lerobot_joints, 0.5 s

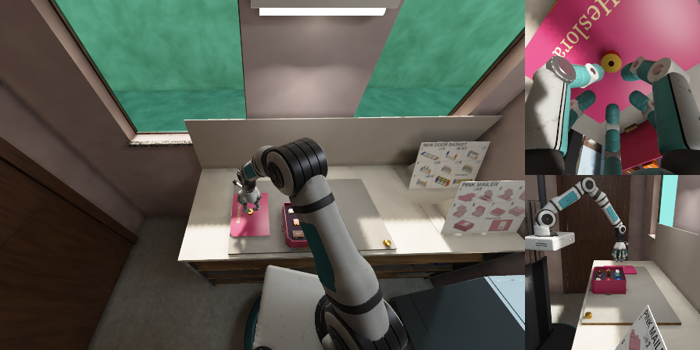R joints -40 46 96 0 38 124, 487 363 109, 0 -1 -100, 11 -99 1, 42, tips 0 -29 147, 28 -9 147, 17 24 146, -17 24 146, -28 -9 147. Torso joints 738. Base. Camera 19 206 920, 64 13 -76, 20 -98 0
{"j1.pos": -40.3, "j2.pos": 46.2, "j3.pos": 96.4, "j4.pos": -0.1, "j5.pos": 37.6, "j6.pos": 123.9, "grip.pos": 27, "thumb_x.pos": 0.0, "thumb_y.pos": -29.0, "thumb_z.pos": 146.8, "index_x.pos": 27.6, "index_y.pos": -8.9, "index_z.pos": 146.5, "middle_x.pos": 16.8, "middle_y.pos": 23.8, "middle_z.pos": 146.2, "ring_x.pos": -17.0, "ring_y.pos": 23.6, "ring_z.pos": 146.5, "little_x.pos": -27.8, "little_y.pos": -9.1, "little_z.pos": 146.9, "t1.pos": 737.5, "forward.pos": 0.0, "left.pos": 0.0, "turn_left.pos": 0.0}

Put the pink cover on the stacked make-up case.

{"j1.pos": -40.5, "j2.pos": 47.5, "j3.pos": 95.5, "j4.pos": 0.3, "j5.pos": 36.8, "j6.pos": 123.9, "grip.pos": 27, "thumb_x.pos": 0.0, "thumb_y.pos": -29.7, "thumb_z.pos": 146.7, "index_x.pos": 27.7, "index_y.pos": -9.0, "index_z.pos": 146.5, "middle_x.pos": 16.7, "middle_y.pos": 23.7, "middle_z.pos": 146.2, "ring_x.pos": -17.7, "ring_y.pos": 24.5, "ring_z.pos": 146.1, "little_x.pos": -28.4, "little_y.pos": -8.7, "little_z.pos": 147.1, "t1.pos": 737.5, "forward.pos": 0.0, "left.pos": -0.2, "turn_left.pos": 0.0}
